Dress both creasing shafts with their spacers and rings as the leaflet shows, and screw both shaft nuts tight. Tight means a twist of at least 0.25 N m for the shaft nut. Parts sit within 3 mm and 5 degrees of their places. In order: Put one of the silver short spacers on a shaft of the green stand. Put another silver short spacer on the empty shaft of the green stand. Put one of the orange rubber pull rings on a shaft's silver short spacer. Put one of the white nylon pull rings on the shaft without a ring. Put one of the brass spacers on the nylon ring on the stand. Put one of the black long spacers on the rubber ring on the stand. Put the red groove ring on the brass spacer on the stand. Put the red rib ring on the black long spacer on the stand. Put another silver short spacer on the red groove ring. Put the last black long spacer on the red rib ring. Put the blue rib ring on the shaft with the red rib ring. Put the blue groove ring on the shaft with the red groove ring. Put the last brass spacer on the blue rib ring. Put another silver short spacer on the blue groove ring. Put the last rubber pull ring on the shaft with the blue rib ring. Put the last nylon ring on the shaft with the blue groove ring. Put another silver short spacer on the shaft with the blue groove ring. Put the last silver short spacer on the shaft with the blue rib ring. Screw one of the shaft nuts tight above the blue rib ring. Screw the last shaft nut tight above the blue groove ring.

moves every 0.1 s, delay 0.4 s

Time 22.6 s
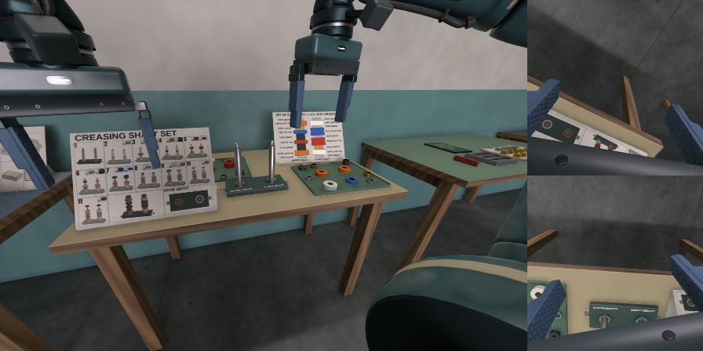C526 R525516338501600500415500447110e583489299 L443527306500600500415500447110e404507252 E469526

hold
R500498500 L500498500
R500494500e500494500 L500494500e500494500
R500488500e500487500 L500488500e500487500
R500482500e500482500 L500482500e500482500
R500478500e499480500 L500477500e501479500
R500475500e498478500 L500474500e502477500
R500477500e499478500 L500477500e501478500
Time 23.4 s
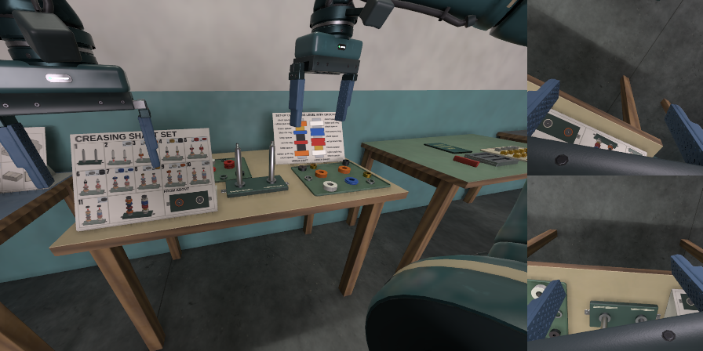C526 R525516338501600500415500447110e582489299 L443527306500600500415500447110e404506252 E469526

R500478500e500479500 L500479500e500479500
R500479500e500479500 L500480500e500479500
R500479500e500479500 L500479500e500479500
R500481500e501480500 L500481500e500480500
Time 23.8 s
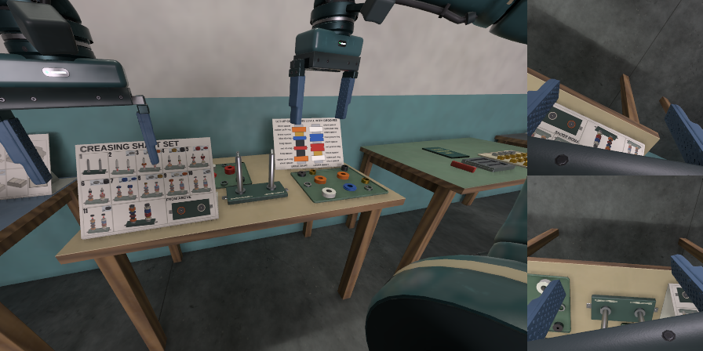C526 R525515338501600500415500447110e582489299 L443525306500600500415500447110e405506252 E469526

R500480500e500480500 L500480500e500480500
R500480500e500480500 L500480500e500480500
R500480500e500479500 L501479500e500480500
R500480500e501479500 L501480500e500480500
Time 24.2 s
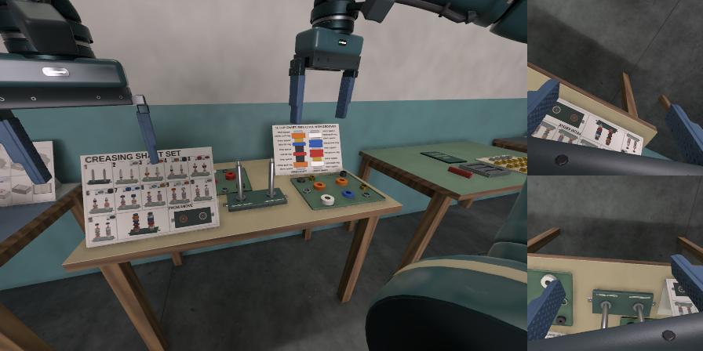C526 R525514338501600500415500447110e582489299 L443526306500600500415500447110e405506252 E469526

R500480500e500479500 L500481500e499480500
R500479500e500479500 L499480500e500479500
R500479500e500479500 L500478500e500479500
R500480500e501480500 L500479500e500479500
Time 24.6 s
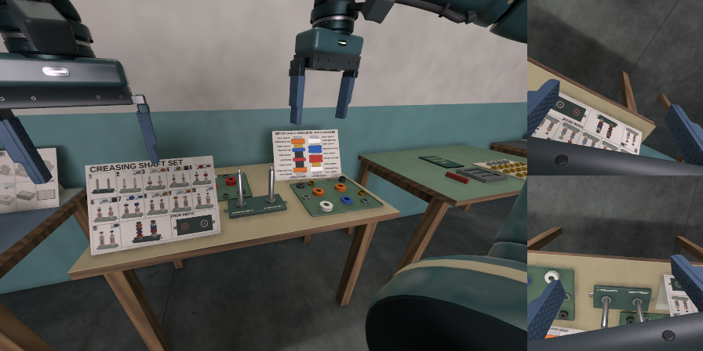C526 R525515338501600500415500447110e582489298 L444526306500600500415500447110e405506252 E469526

R500484500e502481501 L500484500e498481500
R500490500e503486501 L500490500e497487500
Le498494500
hold
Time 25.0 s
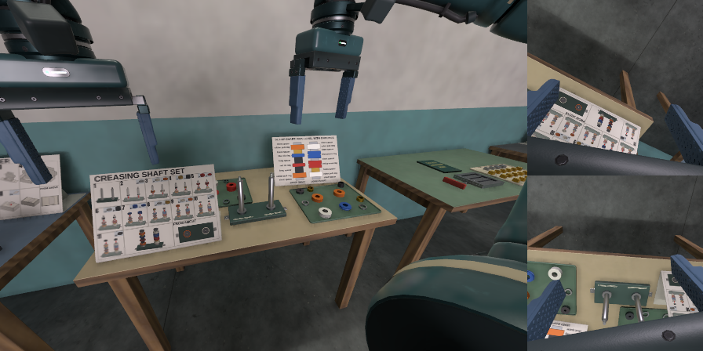C526 R525515338500600500415500447110e582489299 L443526306500600500415500447110e405506252 E469526

hold
hold
hold
hold
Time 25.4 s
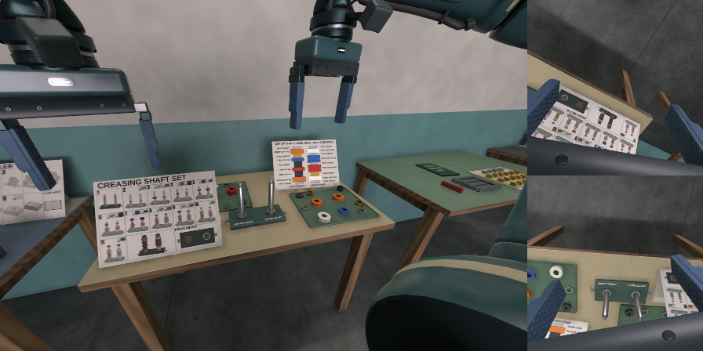C526 R525517338500600500415500447110e583489299 L443528306500600500415500447110e404507252 E469526

R501499501500501500500
R504499502501504500500
R508500504502508501500
R512501506503512502500
R516501508503516502500
R520501510504519503500
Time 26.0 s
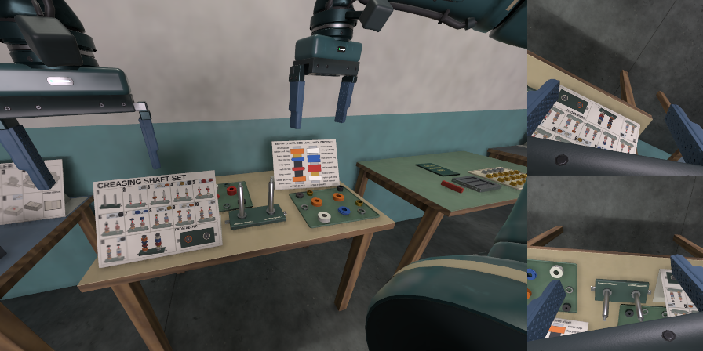C526 R526516338501600500414500448110e583489299 L443528306500600500415500447110e404507252 E469526

R524502511505523504500
R528504512505526505500e519509488
R530506513504529506500
R532508514504532507500
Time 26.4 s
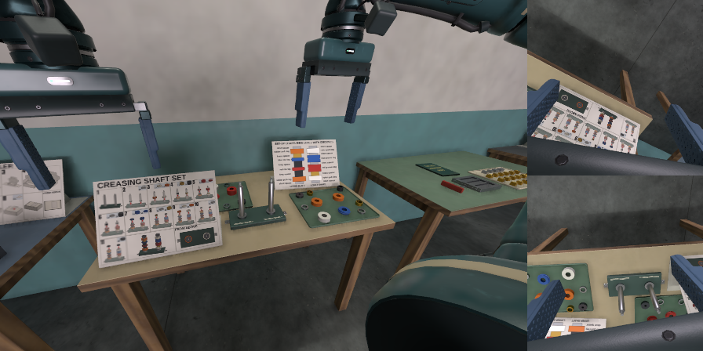C526 R532517341498600504406500467110e588492296 L443528306500600500415500447110e404507252 E469526

R533511515504534508500
R534515515504535509500
R532518515503536510500
R529520515502536511500
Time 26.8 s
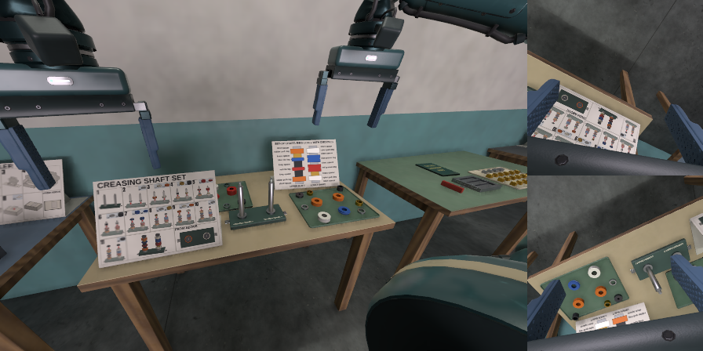C526 R544519347494599513401493507110e597497292 L443527306500600500415500447110e404507252 E469526

R525523515502536512500
R521526516501536513500
R516528517500536514500
R509528517500535515500e511530503
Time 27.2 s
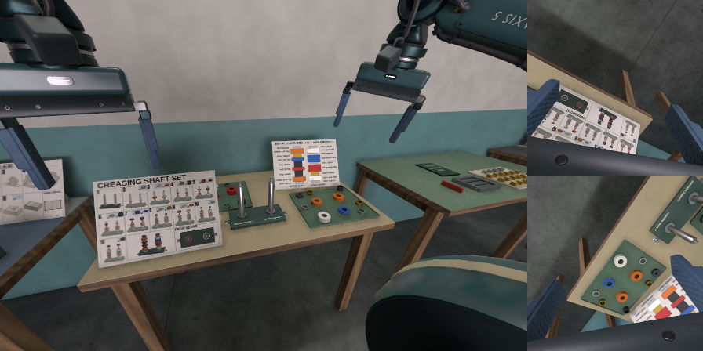C526 R558526354489597523420477556110e607508289 L443527306500600500415500447110e404507252 E469526

R502528517500533515500e509534508
R495527518499531516500e505532511
R489525518499529516500e502528512
R482522518499527516500e499527515
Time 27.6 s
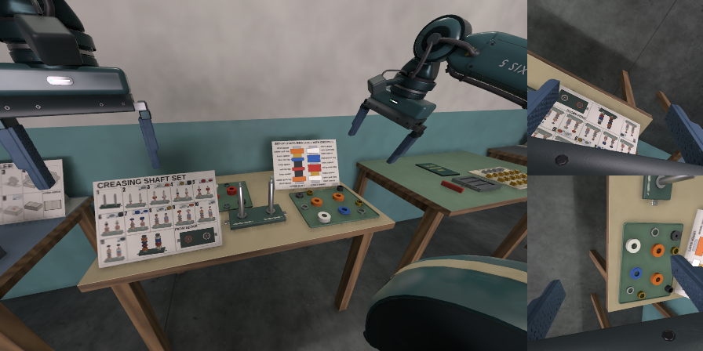C526 R566537361484593532466465587110e614521288 L443527306500600500415500447110e404507252 E469526

R476518517499525515500e496524518
R472515516500523515500e494521519
R468510515501521515500e493517518
R466506513501518515500e492513518
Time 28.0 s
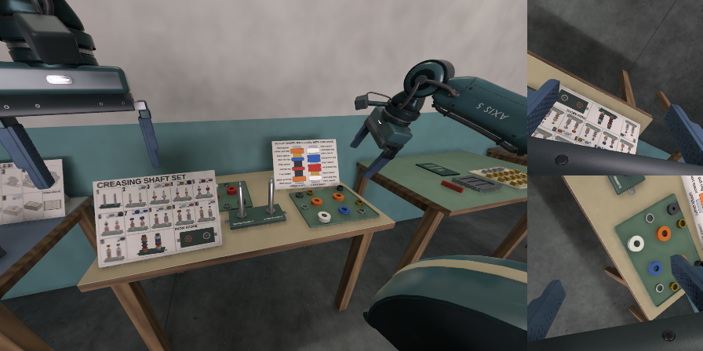C526 R563548369478589540517464592110e615534293 L443527306500600500415500447110e404507252 E469526

R464503511500516514500
R464499509501515514500
R465497507501513513500e489505516
R467495505501511512500e489501515 Le500498500
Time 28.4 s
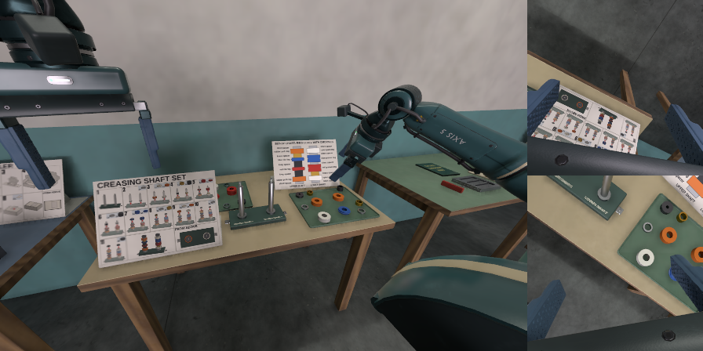C526 R550554375472583548554472579110e611542302 L443527306500600500415500447110e404507252 E469526

R469494503502510511500e489500513
R471491502502509511500e489500512
R473493501501507509500e491497511 Le501499500
R479493501501505508500
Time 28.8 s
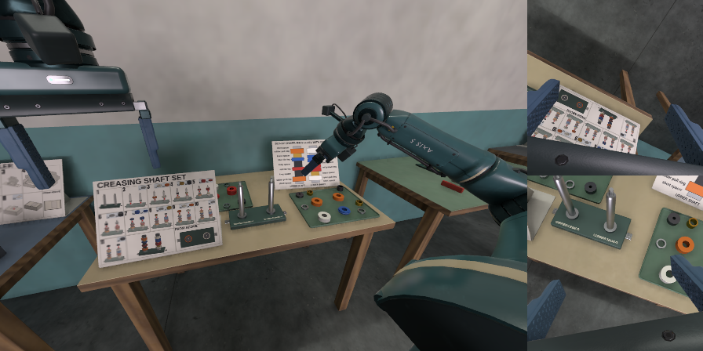C526 R534554379467577555574485566110e606545309 L443528306500600500415500447110e404507252 E469526

R483493500502504507500
R487495499501503505500
R490496499501502503500
R494498500
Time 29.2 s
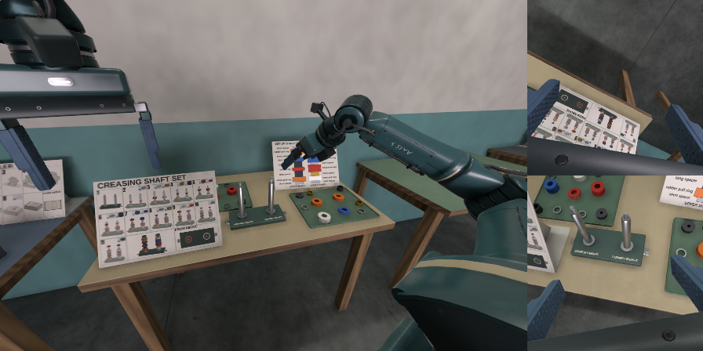C526 R522551380463571561583495556110e602544314 L443528306500600500415500447110e404506252 E469526

R498500500500500501500
hold
hold
hold
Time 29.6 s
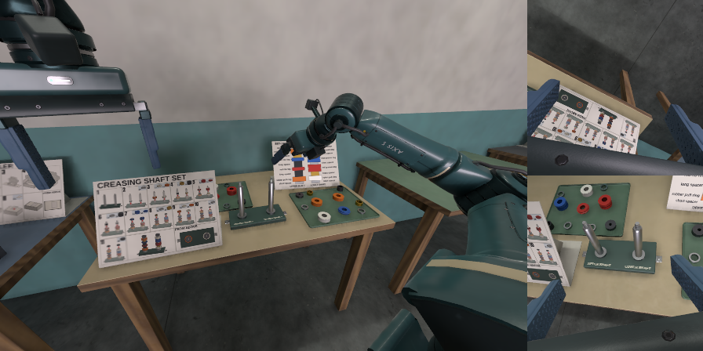C526 R517548379461567564585499552110e600544316 L443527306500600500415500447110e404506252 E469526

L494501501501494499500
L488503502503489498500e491495487
Re501496499 L483504503504485497500e489489480
L481503503504483496500e489488478
